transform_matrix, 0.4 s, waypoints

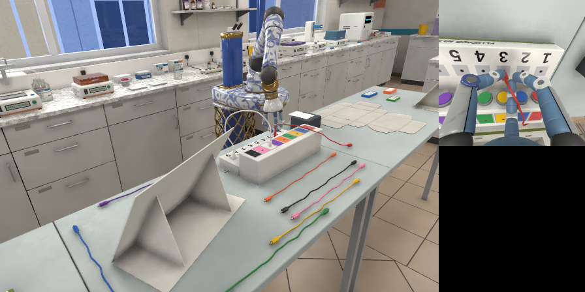R 437 -292 90, 14 8 -99, 43 89 14, 11, tips 0 -22 146, 8 5 147, -7 4 146. Base. Camera 1213 -1289 593, -70 58 -42, 66 75 -4
matrix: -0.890 0.434 0.141 0.437 0.447 0.890 0.084 -0.292 -0.089 0.138 -0.986 0.090; gripper: 0.011; thumb: 0.000 -0.022 0.146; index: 0.008 0.005 0.147; middle: -0.007 0.004 0.146
base: 0.000 0.000 0.000

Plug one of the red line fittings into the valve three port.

matrix: -0.890 0.434 0.137 0.438 0.447 0.890 0.086 -0.294 -0.085 0.138 -0.987 0.090; thumb: 0.000 -0.023 0.146; middle: -0.007 0.004 0.147
